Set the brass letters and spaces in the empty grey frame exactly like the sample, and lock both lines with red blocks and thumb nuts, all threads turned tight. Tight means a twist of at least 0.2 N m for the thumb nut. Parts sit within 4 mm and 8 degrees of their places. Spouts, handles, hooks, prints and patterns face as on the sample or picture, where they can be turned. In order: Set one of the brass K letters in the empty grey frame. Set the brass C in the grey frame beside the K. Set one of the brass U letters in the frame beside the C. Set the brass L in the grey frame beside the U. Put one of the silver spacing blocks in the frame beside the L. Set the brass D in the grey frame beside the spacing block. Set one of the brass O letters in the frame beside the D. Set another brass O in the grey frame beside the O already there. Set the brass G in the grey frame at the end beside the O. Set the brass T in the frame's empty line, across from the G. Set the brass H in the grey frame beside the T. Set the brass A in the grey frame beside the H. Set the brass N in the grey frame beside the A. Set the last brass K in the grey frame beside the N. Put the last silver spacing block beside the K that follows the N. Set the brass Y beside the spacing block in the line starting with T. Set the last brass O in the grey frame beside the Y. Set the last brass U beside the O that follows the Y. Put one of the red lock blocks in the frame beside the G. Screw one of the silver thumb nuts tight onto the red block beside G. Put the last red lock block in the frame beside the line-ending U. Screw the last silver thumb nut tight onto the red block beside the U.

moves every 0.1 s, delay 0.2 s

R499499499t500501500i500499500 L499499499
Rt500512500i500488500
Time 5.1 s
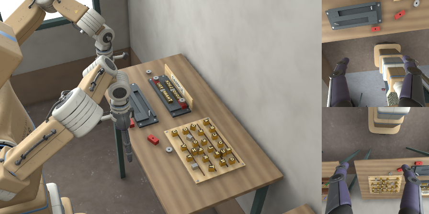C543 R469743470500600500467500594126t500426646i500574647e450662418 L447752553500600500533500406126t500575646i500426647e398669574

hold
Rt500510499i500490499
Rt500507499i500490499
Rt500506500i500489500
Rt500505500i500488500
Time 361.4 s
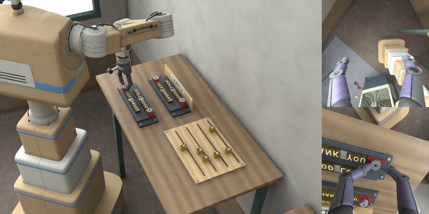C543 R457801610500600500440500580019t500483645i500518646e499708589 L324742663500600500596500473126t500575646i500426647e277659638

R498499498t500497500i500503500
hold
hold
hold
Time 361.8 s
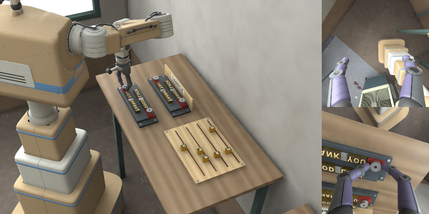C543 R456801610500600500440500580027t500478645i500522646e498708589 L323742663500600500596500473126t500575646i500426647e277659638

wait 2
R500498499t500499499
R500497499
R500493499t500499500i500501500
R500487499t500499501i500502500e500488502
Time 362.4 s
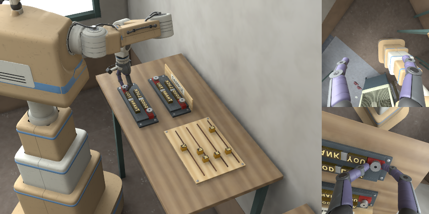C543 R456801610500600500440500580029t500477645i500522646e499708589 L324742663500600500596500473126t500575646i500426647e277659638

R500478499t500498501i500502500e499477504
R499468499i500502500e499467504
R500459500e500462500 Le502500501
R501454501e499459497
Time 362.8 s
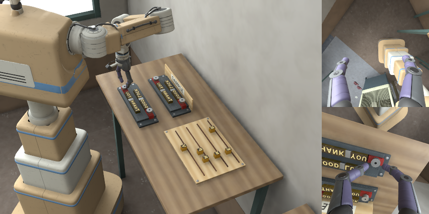C543 R456792610500600500440500580032t500475645i500524646e499698590 L324742663500600500596500473126t500575646i500426647e277658639

R503456504e499460494
R506463509499501500500e499466493
R509476514499502500500e496477497
R512489518499503500500e497488500
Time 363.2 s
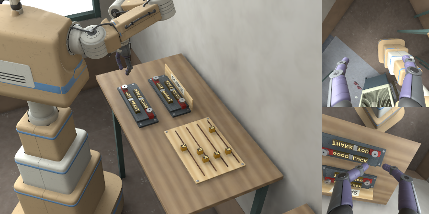C543 R457774612500600500441500580033t500475646i500525646e499682587 L324742663500600500596500473126t500575646i500426647e277659638

R511498516500503500500e498498502
R506503509e499502503
R502503503
hold
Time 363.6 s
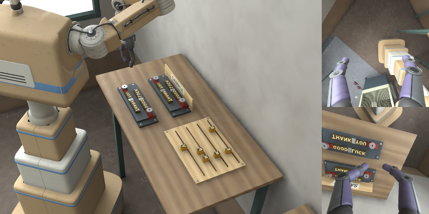C543 R461772619499600499444500583033t500475646i500525646e498679587 L324742663500600500596500473126t500575646i500426647e277658638

hold
hold
hold
hold
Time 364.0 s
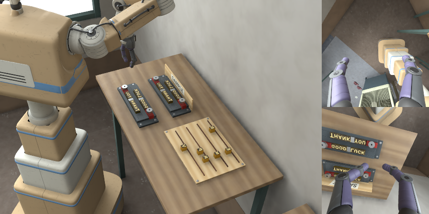C543 R462773619500600500444500583033t500475646i500525646e498680587 L324742663500600500596500473126t500575646i500426647e277658638

hold
hold
hold
hold
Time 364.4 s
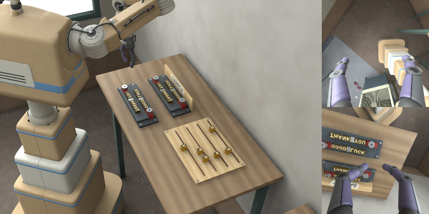C543 R462773619500600500444500583033t500475646i500525646e498680587 L324742663500600500596500473126t500575646i500426647e277658638

hold
hold
hold
hold
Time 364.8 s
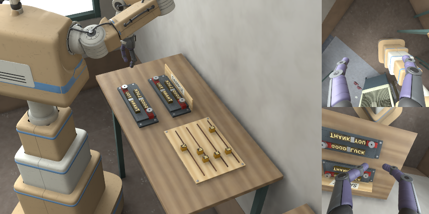C543 R462773619500600500444500583033t500475646i500525646e498680587 L324742663500600500596500473126t500575646i500426647e277658638

done
